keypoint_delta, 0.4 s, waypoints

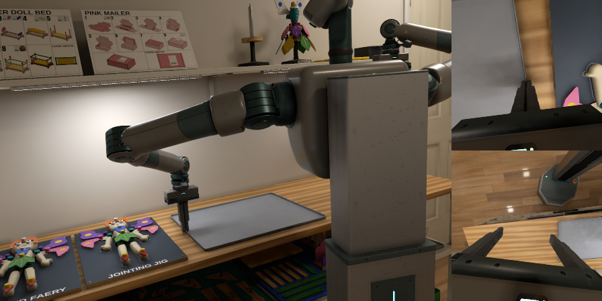R 647 104 1492, 0 100 0, -98 0 -19, 128. L -206 557 1410, 0 100 0, -90 0 -43, 3. Base. Camera 1356, -1 18 98, 100 8 0

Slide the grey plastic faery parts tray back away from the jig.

R501500501499501500499501500 L595500578504500503495500499 B500500500
